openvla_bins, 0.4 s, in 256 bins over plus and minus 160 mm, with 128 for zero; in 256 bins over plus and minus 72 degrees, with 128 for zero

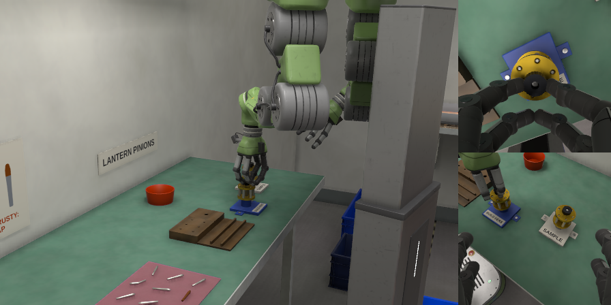R 254 -60 1687, -74 67 8, -21 -35 91, 126, tips 18 -74 147, 18 74 147, -18 74 147, -18 -74 147. L 69 91 1572, -2 96 26, 76 -15 63, 19, tips 18 17 146, 18 -17 146, -18 -6 142, -18 7 142. Base. Camera 1407, 2 -96 -27

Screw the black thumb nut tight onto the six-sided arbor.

128 128 128 128 128 128 255 128 128 128 128 128 128 128 128 128 128 128 128 117 128 125 127 208 150 7 128 128 128 128 128 128 128 128 128 128 128 128 128 128 128
